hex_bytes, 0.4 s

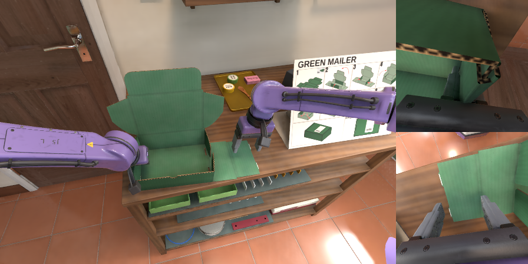R 161 510 392, -7 100 -1, -99 -7 -14, 71. L -196 534 356, -7 88 47, -99 0 -14, 14. Base. Head -7 48. Camera 559, 0 74 67, 100 0 0

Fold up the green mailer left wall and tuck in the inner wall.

8008008008008008003E68188078358007CD7F2DD8800800800800800
